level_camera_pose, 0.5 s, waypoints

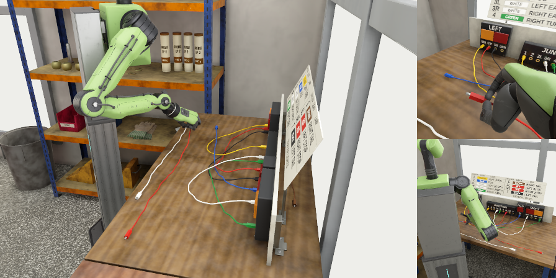R -78 617 1384, 6 88 46, 100 -4 -4, 0, tips 17 38 106, 19 54 108, 7 45 62, -10 43 56. Base. Camera 697, 0 44 90, 100 0 0
R481654596506588546600496496000t500500500i500500500m500500500r500500500 B500500500

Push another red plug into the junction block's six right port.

R480654596506589546600496496000t501506497i501494497 B539497421
